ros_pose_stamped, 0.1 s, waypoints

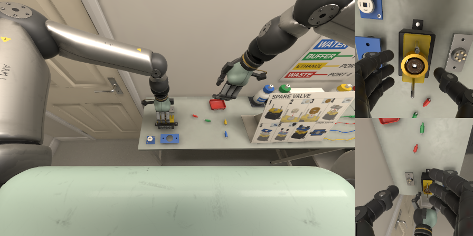R 467 -177 314, 20 24 -95, -98 3 -19, 44, tips 0 -32 145, 23 30 146, 0 30 146, -23 30 146. L 462 71 118, -3 1 -100, 100 1 -3, 59, tips 0 39 145, 23 -37 147, 0 -37 147, -23 -37 146. Base. Head 0 60. Camera 121 -1 679, 50 0 -87, 0 -100 0
right_pose: {position: {x: 0.4671, y: -0.1767, z: 0.3140}, orientation: {x: -0.697, y: 0.700, z: 0.016, w: 0.155}}
right_gripper: {position: 0.0441}
right_thumb: {thumb_x: 0.0000, thumb_y: -0.0316, thumb_z: 0.1445}
right_index: {index_x: 0.0230, index_y: 0.0302, index_z: 0.1465}
right_middle: {middle_x: 0.0000, middle_y: 0.0302, middle_z: 0.1465}
right_ring: {ring_x: -0.0230, ring_y: 0.0302, ring_z: 0.1465}
left_pose: {position: {x: 0.4617, y: 0.0711, z: 0.1182}, orientation: {x: -0.702, y: -0.712, z: 0.007, w: 0.012}}
left_gripper: {position: 0.0586}
left_thumb: {thumb_x: 0.0000, thumb_y: 0.0392, thumb_z: 0.1449}
left_index: {index_x: 0.0230, index_y: -0.0371, index_z: 0.1467}
left_middle: {middle_x: 0.0000, middle_y: -0.0371, middle_z: 0.1469}
left_ring: {ring_x: -0.0230, ring_y: -0.0369, ring_z: 0.1465}
base: {forward: 0.0000, left: 0.0000, turn_left: 0.000}
head: {pan: 0.000, tilt: 1.049}

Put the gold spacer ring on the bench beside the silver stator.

right_pose: {position: {x: 0.4672, y: -0.1768, z: 0.3138}, orientation: {x: -0.699, y: 0.697, z: 0.014, w: 0.158}}
right_gripper: {position: 0.0448}
right_thumb: {thumb_x: 0.0000, thumb_y: -0.0320, thumb_z: 0.1446}
right_index: {index_x: 0.0230, index_y: 0.0306, index_z: 0.1466}
right_middle: {middle_x: 0.0000, middle_y: 0.0306, middle_z: 0.1466}
right_ring: {ring_x: -0.0230, ring_y: 0.0306, ring_z: 0.1466}
left_pose: {position: {x: 0.4618, y: 0.0706, z: 0.0941}, orientation: {x: -0.702, y: -0.712, z: 0.009, w: 0.013}}
left_gripper: {position: 0.0425}
left_thumb: {thumb_x: 0.0000, thumb_y: 0.0305, thumb_z: 0.1449}
left_index: {index_x: 0.0230, index_y: -0.0284, index_z: 0.1467}
left_middle: {middle_x: 0.0000, middle_y: -0.0274, middle_z: 0.1469}
left_ring: {ring_x: -0.0230, ring_y: -0.0282, ring_z: 0.1465}
base: {forward: 0.0002, left: 0.0006, turn_left: 0.000}
head: {pan: -0.002, tilt: 1.046}
